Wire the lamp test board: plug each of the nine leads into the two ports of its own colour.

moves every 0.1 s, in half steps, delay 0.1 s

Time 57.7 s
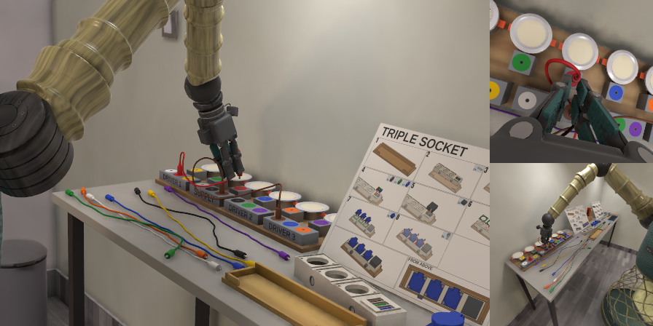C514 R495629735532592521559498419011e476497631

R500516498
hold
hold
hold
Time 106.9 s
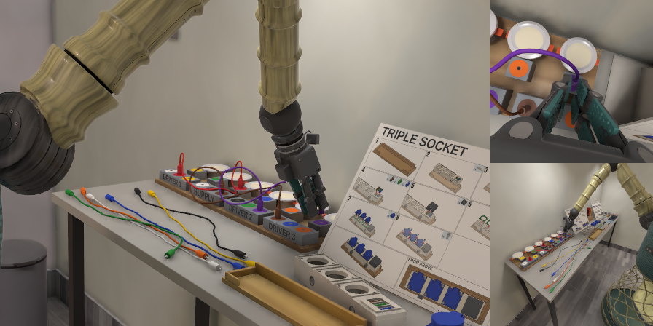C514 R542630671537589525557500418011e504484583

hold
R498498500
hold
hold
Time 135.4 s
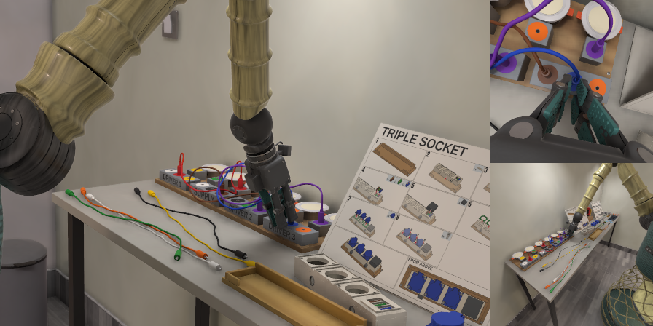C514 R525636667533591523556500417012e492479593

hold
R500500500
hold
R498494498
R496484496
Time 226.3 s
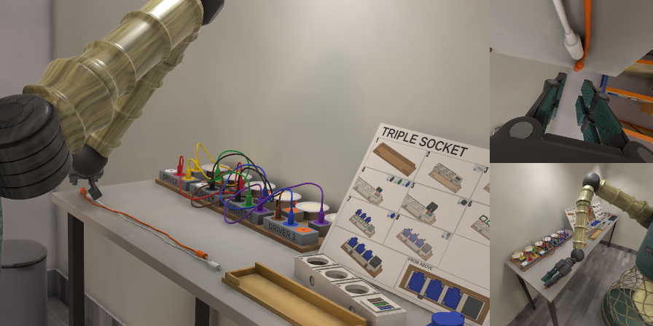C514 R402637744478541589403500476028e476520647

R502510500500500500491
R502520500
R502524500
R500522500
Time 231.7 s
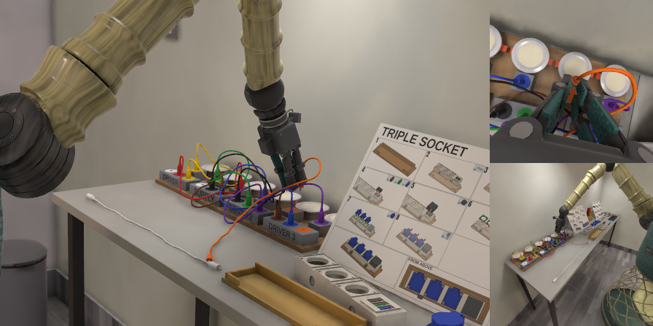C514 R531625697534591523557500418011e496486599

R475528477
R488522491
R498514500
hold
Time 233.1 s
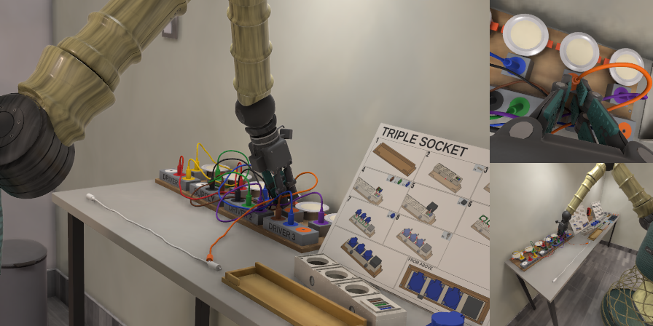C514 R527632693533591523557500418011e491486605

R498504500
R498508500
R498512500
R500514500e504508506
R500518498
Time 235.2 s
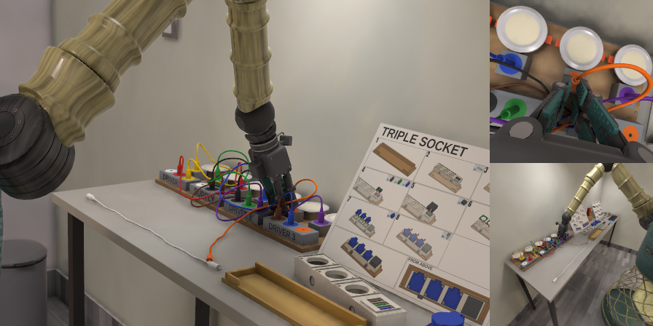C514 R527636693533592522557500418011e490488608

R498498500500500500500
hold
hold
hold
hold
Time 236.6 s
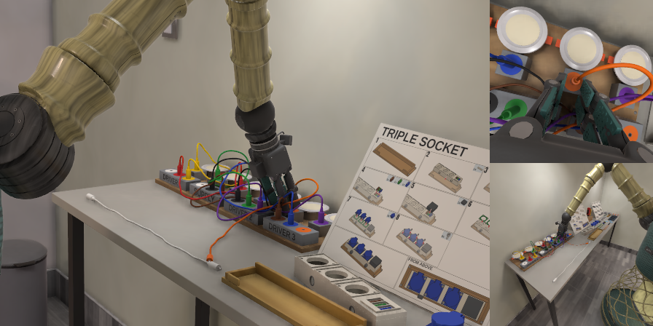C514 R527636693533592522556499417027e491488608

R498480498502498500500
R498464498
R498448500500500500500
R498432500494498504500e536490436
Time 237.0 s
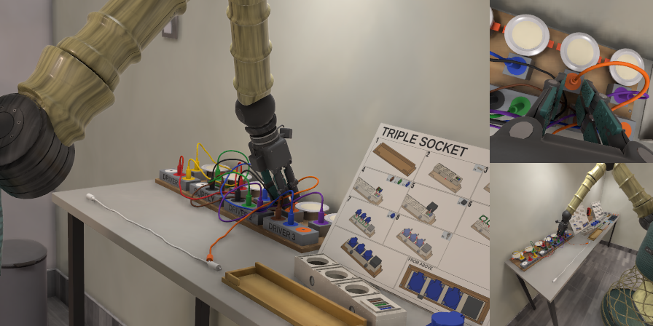C514 R527630693533591523557500418027e491486605

R500416500488494507500e555498419
R500404496479490513500e559508419
R494396494473488516500e548510433
R485396485471488518500e533506448
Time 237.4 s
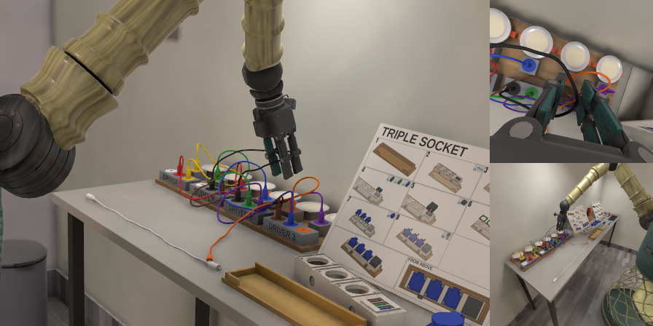C514 R527611692526596514561495421028e500484590

R476408473471488518500e518500461
R463432450471486518500e512496463
R454452425471486518500e510492459
R449460407471486520500e511492455
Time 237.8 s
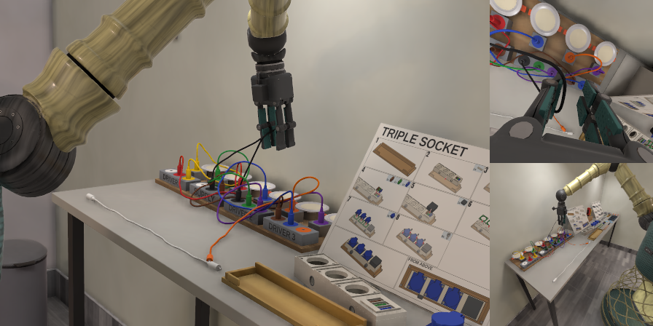C514 R520598686514599496569487429033e504485581

R448458399471484522500e515496453
R446458391469480524500e521500453
R502484496506500496500e500502504 B500500500
R517478515519502491497e499506516
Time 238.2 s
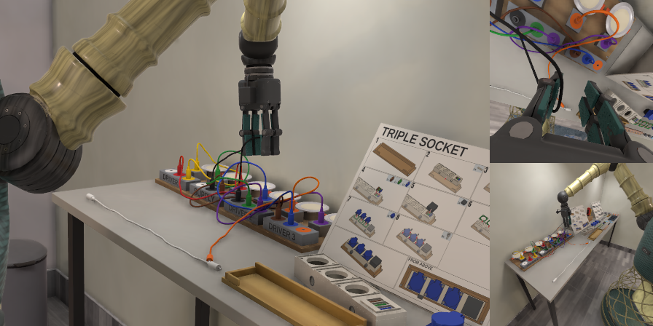C514 R512601677507598481572481433039e504483576

hold
hold
R490480467
R493480490
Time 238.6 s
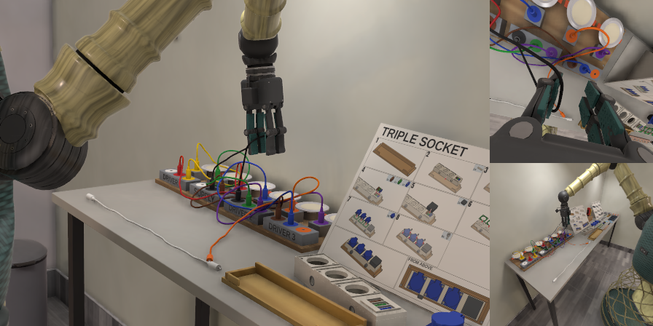C514 R514600678512599489569484429041e502480572

R498486504
hold
R518534537
hold
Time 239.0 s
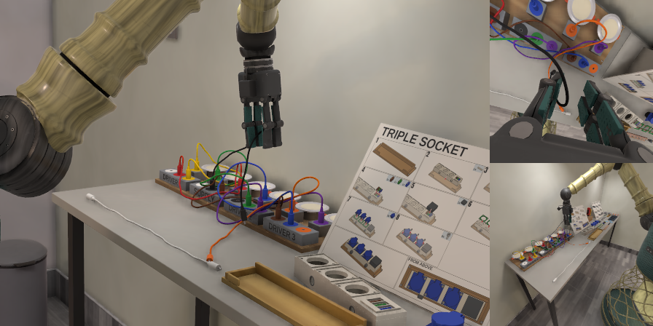C514 R514597677510599488571484431036e503482577

R492490494
R491488487
hold
R506508504
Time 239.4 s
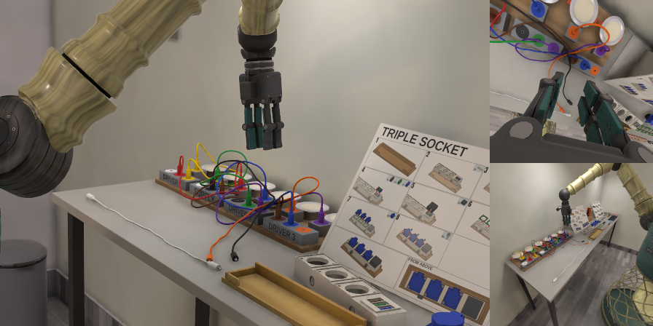C514 R513597677510599488571484432036e504484579

hold
hold
hold
R498502498494496504492
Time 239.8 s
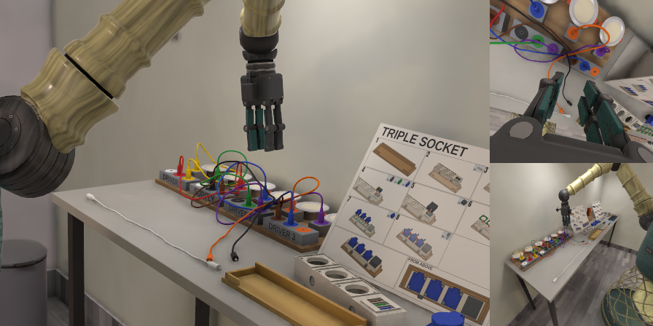C514 R514597678510599488572485432036e504484579

R499502490486492507500
R493502478479486509500
R488502467475482511500
R482506457471480512500e511516511
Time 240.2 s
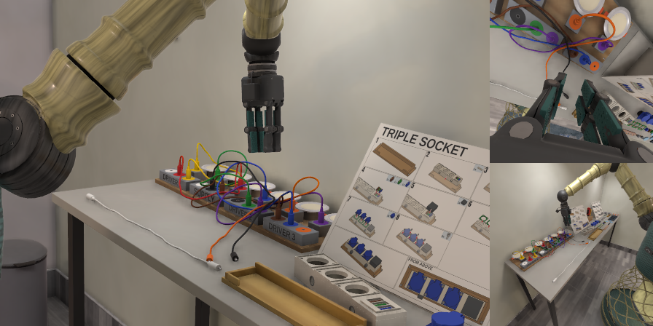C514 R513598674506597477578481440028e505485581

R481510447471478514500
R478514439471478514500
R474516432469480512500
R472516430469480512500e508510506
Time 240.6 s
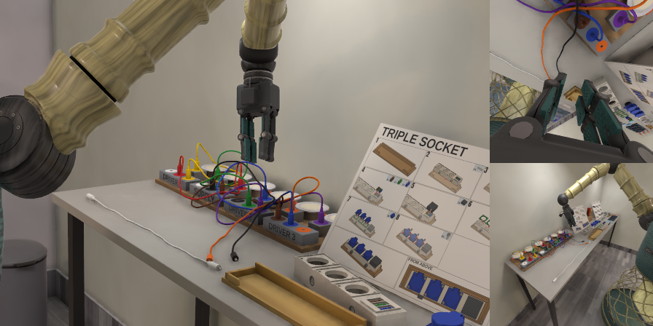C514 R509601662502591458588478458028e507488582

R472518432471480514500e512514505
R476526434471480514500e507514512
R476532438469480514500e505518524
R475540444469478512500e506524534
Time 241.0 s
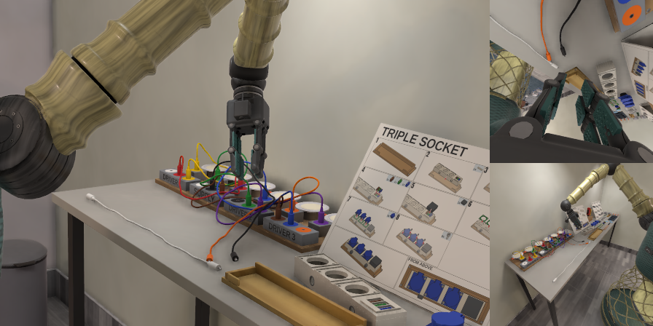C514 R504606648501580440595480476028e508490584

R479548453471478512500e505530544
R484562465471480514500e504542562
R491572479471480514500e504554576
R494574494471480512500e499562584
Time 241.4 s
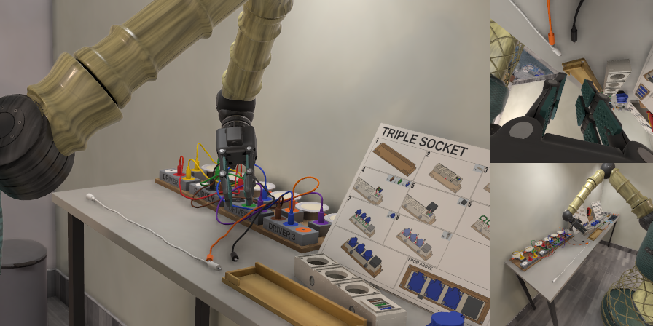C514 R500618639505565424599487496028e509497593

R498566502471480512500e495564586
R500554504471480512500e491562580
R502544506473480512500
R500530504479482511500
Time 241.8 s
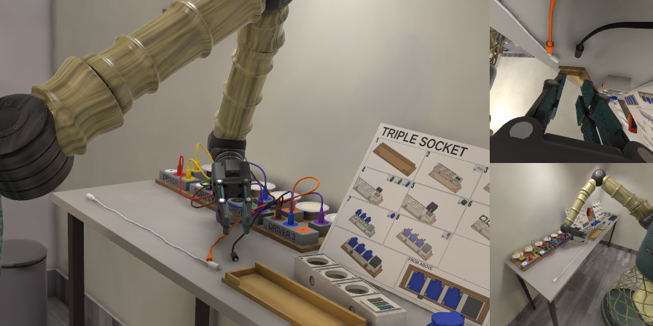C514 R500632639512548413599497513028e509510611

R500518504486488507500e475518545
R498506502492494504500e476502529
hold
hold
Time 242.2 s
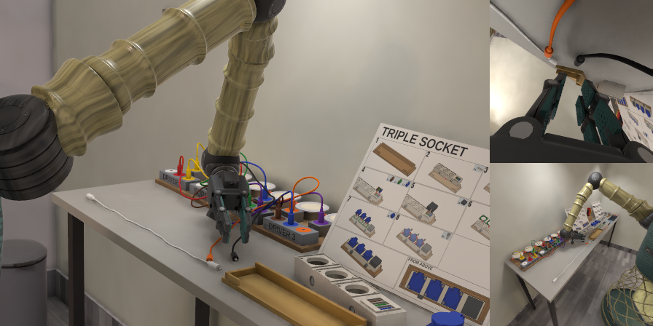C514 R499635640517539410598504520028e504516621

hold
hold
hold
hold
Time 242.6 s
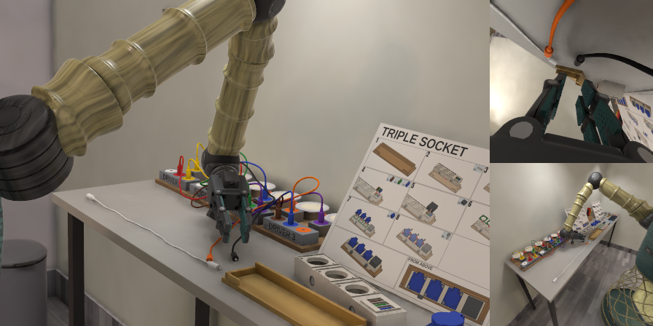C514 R500635640517540410598504520028e504516621

R500498498
hold
hold
hold
R494512500502502496490
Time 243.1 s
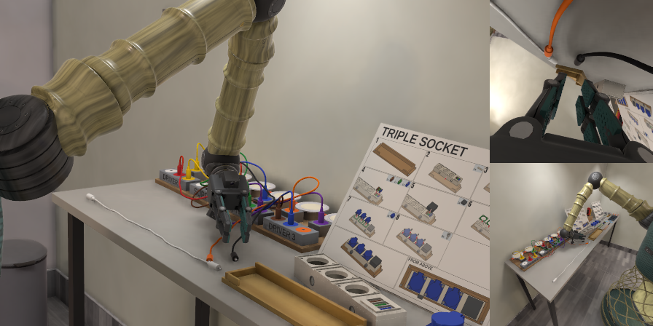C514 R500635639517540410598504520028e504515621

R490524497504504492500
R494524498502504494500
R498518500
R498518500
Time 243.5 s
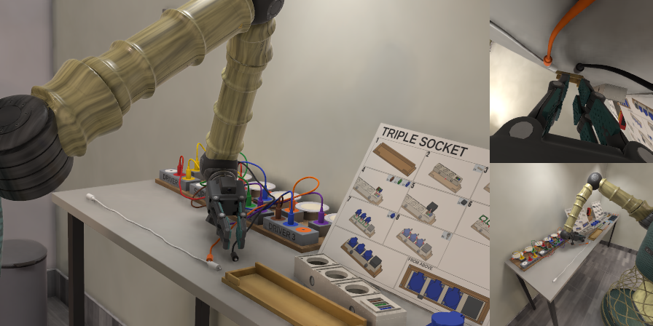C514 R499639639517540410598500518018e503517623

R498520500
R500516500e506514504
R500510500e506510500
R500506500
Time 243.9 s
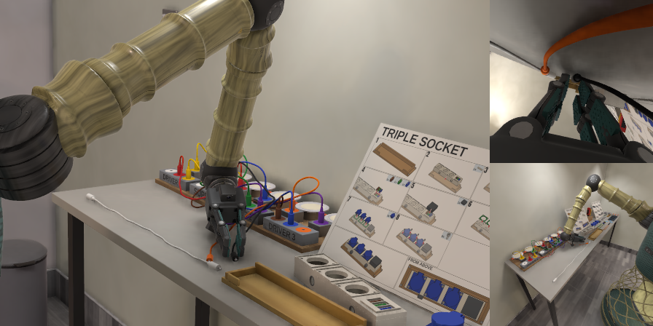C514 R499643639516540410598500518018e504520625

hold
hold
R498500500500500500482
hold
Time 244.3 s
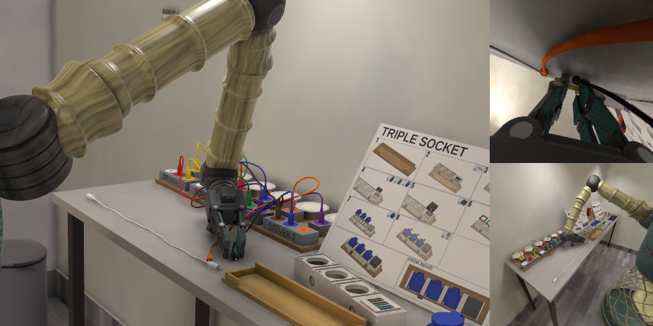C514 R499643639516540410598500518018e504521625

hold
R500500500
hold
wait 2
R500494500
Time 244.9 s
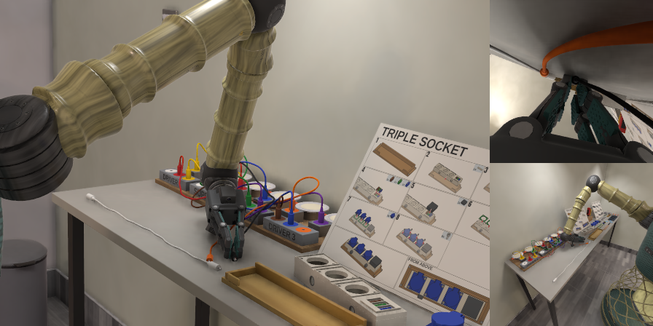C514 R499643639516540410598500518011e504521625

R500486500502500498500
R498472500508502496500
R498458504514506493500e504456462
R495446516523508489500e503442452
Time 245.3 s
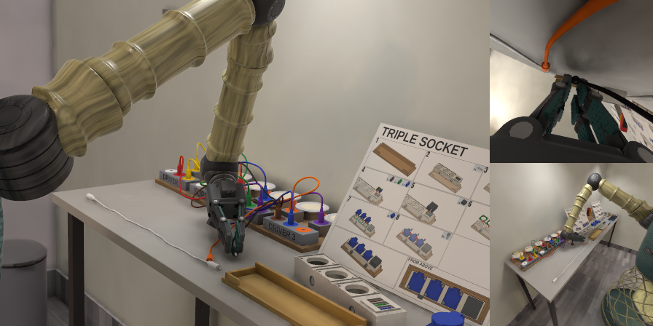C514 R499639639516544411599497517011e504517623

R494438530529510488500e495434448
R491436544533512486500e489436451
R489440551533514486500e486442457
R489444557533514486500e484448465
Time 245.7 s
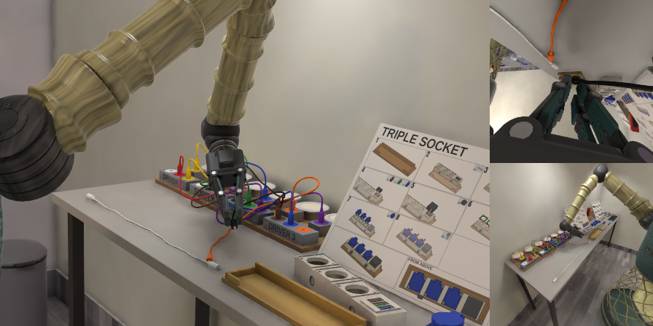C514 R497626646514561422599485507011e503504612

R486448561533514484500e482454471
R482454565533514484500
R480460567533514486500
R478466567533514488500
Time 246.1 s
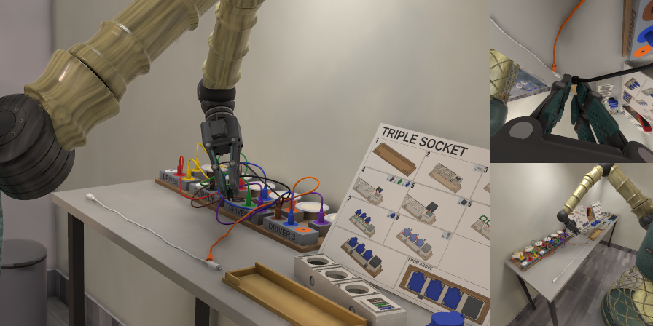C514 R494616660515577437596474491011e499494606

R474470569533514486500e477470489
R472474568533514486500
R472476568533514488500
R472480570535516488500
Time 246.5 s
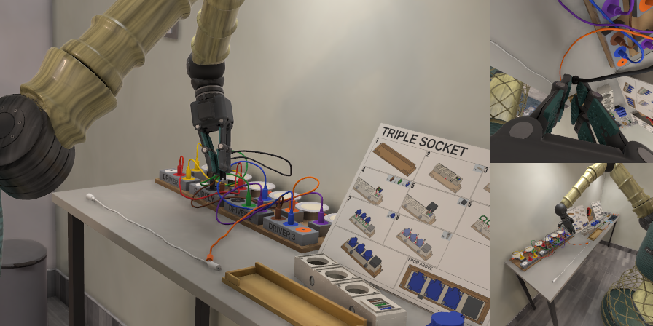C514 R489609675517588456592469474011e493487605

R474482571535516488500e468478502
R478486571533516488500e470482506
R484490573533516488500e469484510
R498496574535518488500e473488514
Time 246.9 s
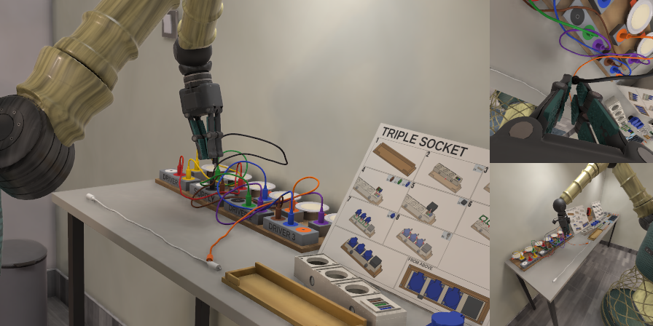C514 R483606690521595476584470455011e486483606

R512504571535518490500
R532518562533518492500
R545532549533518492500
R542552530533520492500e487504515
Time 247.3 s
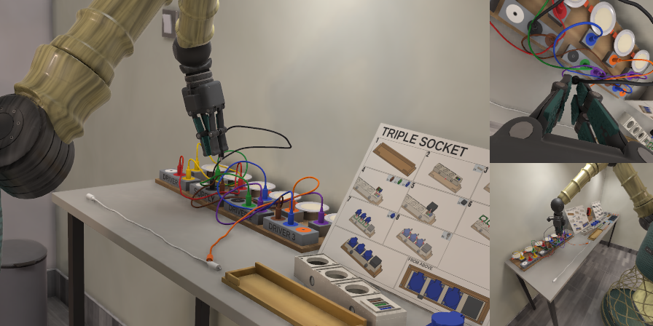C514 R487608705526597496575477438011e481481610

R531568516535520492500e479502521
R522576505535520492500e460498532
R516572499532520494500
R510562497524516497500
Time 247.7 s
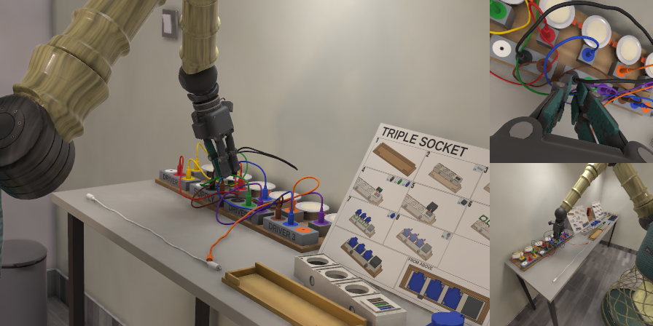C514 R493622709531594515563491423011e476482615

R508548496518512499500
R508532496
R506518498502502500500
R504508498500502500500
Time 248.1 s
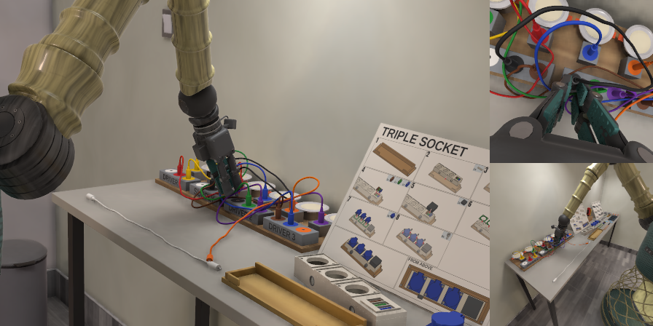C514 R495631709533591523557500418011e465482623

R502504498
hold
hold
hold
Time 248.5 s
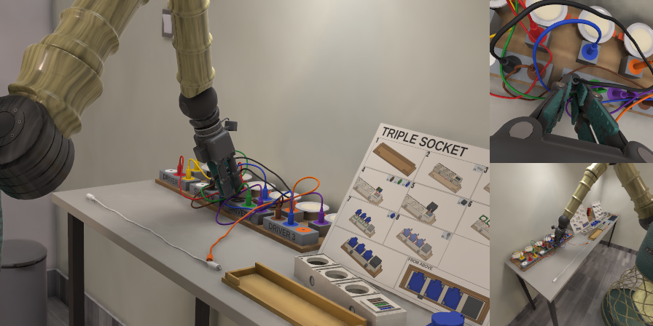C514 R495632708533591523557500418011e464483624

hold
hold
R500500498
hold
R500500500
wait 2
R500504502
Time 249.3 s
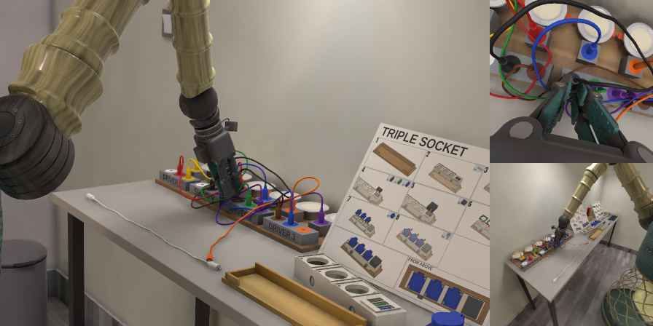C514 R495632708533591523557500418011e464483624

R498508502
R498514502
R498516500
R500516500e497510512
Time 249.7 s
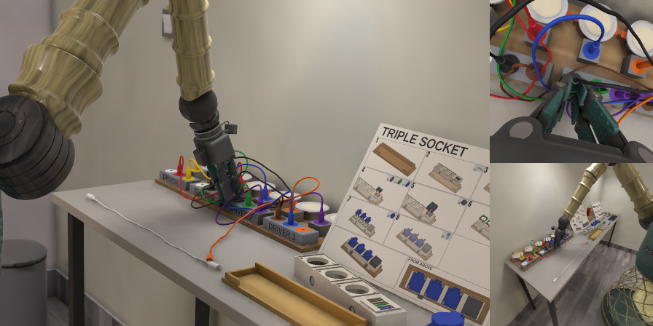C514 R495634709534591523557500418011e464484625

R500522500e503514512
R500526502e503514512
R500524502e501514512
R500522502e503512510
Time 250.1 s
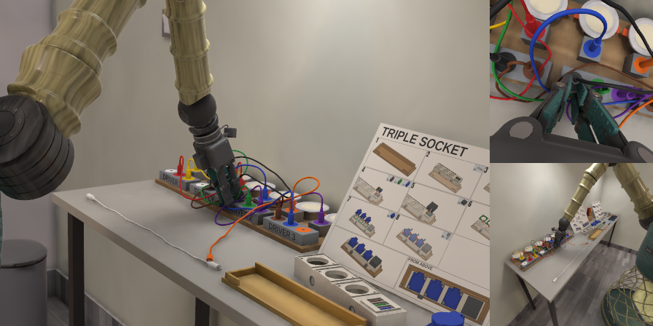C514 R495636708535591523557499418011e462485627

Re508512508
R500522502
hold
R500524502
R500528502
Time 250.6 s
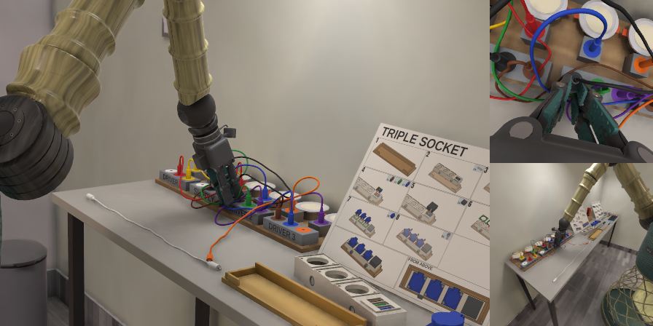C514 R495636708535591523557499418011e461485628

R500532502
hold
hold
R500514502
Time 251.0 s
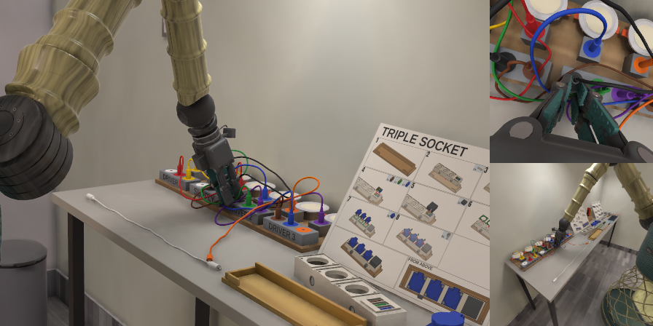C514 R495636708536590523557499418011e459485629

R500498502e533500482
R500496502e527498484
Re506498496
hold
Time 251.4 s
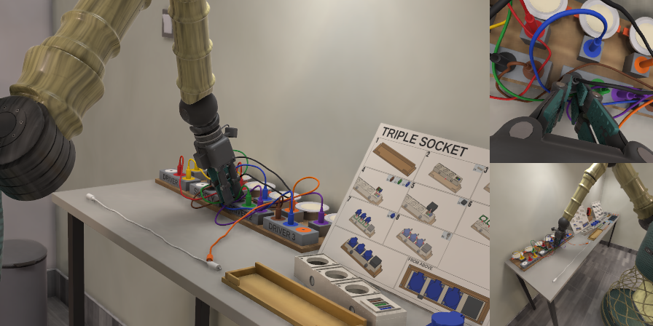C514 R495636708533592522557500418011e464485626

hold
R498496502502500500512
hold
hold
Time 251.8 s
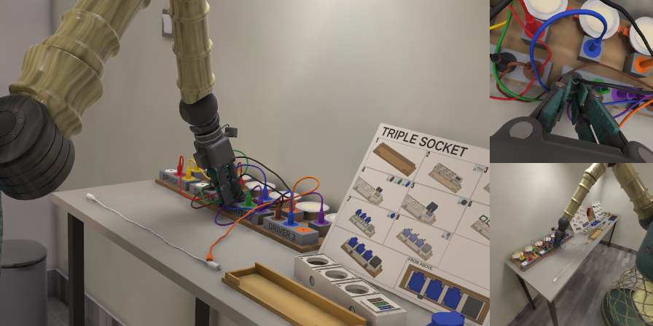C514 R495635709533592522556500417019e464485626

hold
R500498498
R496486496
R492470494
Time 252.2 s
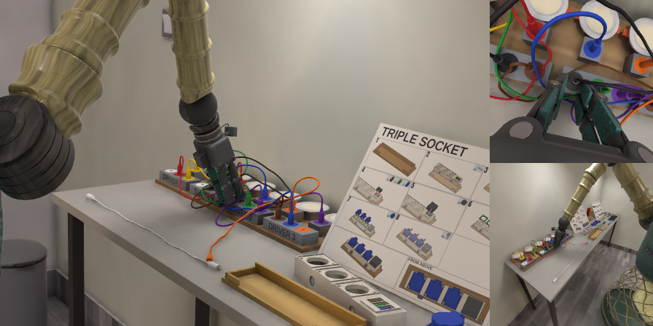C514 R495635709533591523557500418023e464485626

R485440489e507466454
R477414485e510452434
R477400483e510448424
R479404487e510456428
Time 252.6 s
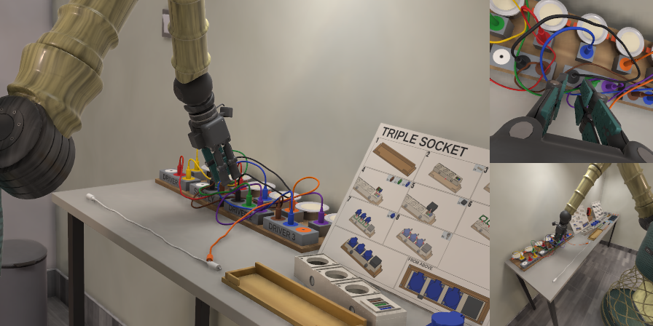C514 R492620706533591523557500418024e464477617

R484430491e509470446
R492456496e508484466
R498480500
hold
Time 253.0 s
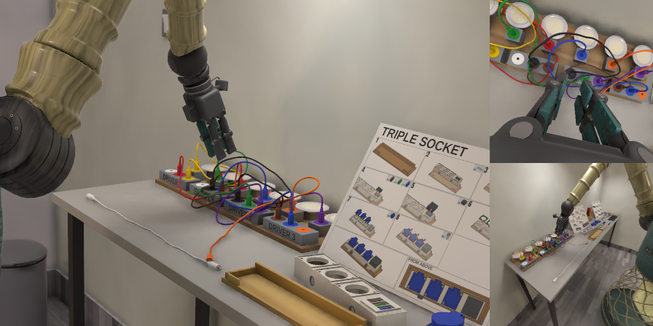C514 R489607704533591523557500418024e466470605

hold
hold
R498500494494496502504
R499498486486492505500
R502498474479490511500
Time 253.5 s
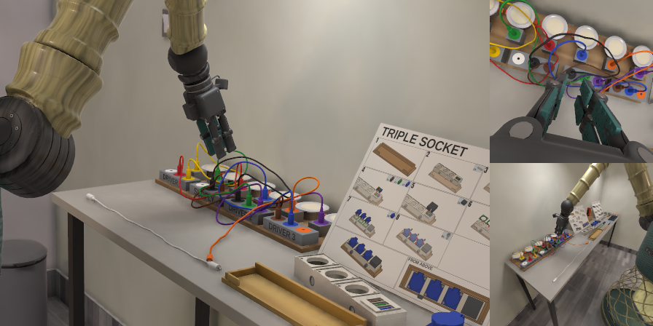C514 R489606704533592522558499418026e467471604

R500498462475486515500
R497500450471486516500e582530463
R496500438469486516500
R496504430469484516500
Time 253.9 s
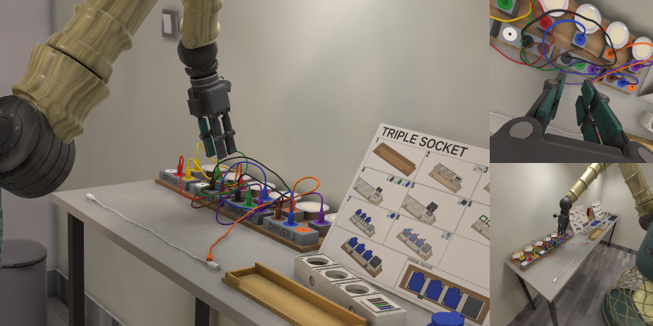C514 R489606696523597508565491425028e483475597

R494504424469484516500
R493502421469486516500e548522467
R495502422471486516500
R497506422469486516500
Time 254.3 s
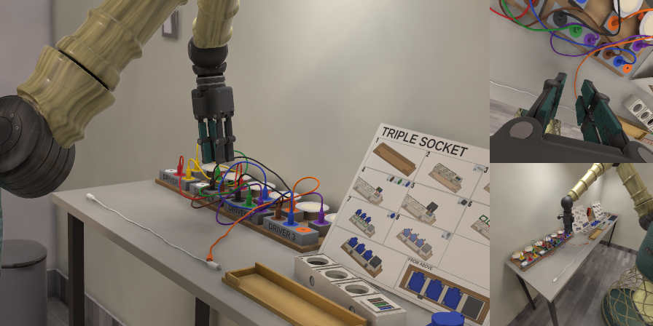C514 R488606680511599488575483436028e494480590

R495506422469486516500
R494506424469484516500e531520486
R494506424469484516500e531522490
R496510424469486516500e526522496
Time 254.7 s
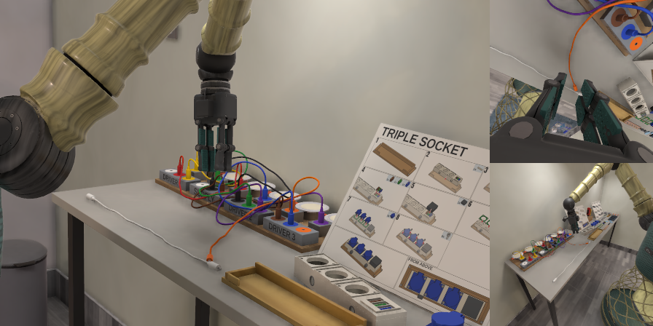C514 R487607663502595467584481449028e501483585

R496514426469486516500e522522499
R496518428469484514500e520522505
R494522430469484514500e517524513
R496530432469486516500e517530521
